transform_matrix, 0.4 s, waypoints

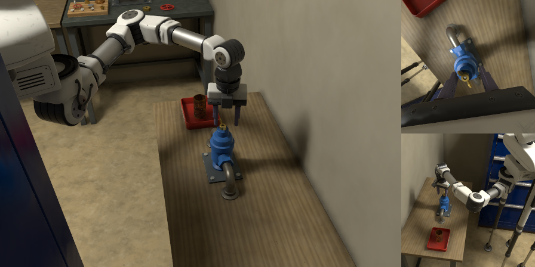R 665 -140 983, 0 0 -100, 81 -58 0, 50. Base. Camera 146 -868 1662, 39 67 -63, 86 -52 -1
matrix: 0.580 0.815 -0.004 0.665 0.815 -0.580 0.003 -0.140 0.000 -0.004 -1.000 0.983; gripper: 0.050
base: 0.000 0.000 0.000

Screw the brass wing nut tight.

matrix: 0.580 0.814 -0.003 0.650 0.814 -0.580 0.003 -0.143 0.001 -0.004 -1.000 0.978; gripper: 0.036
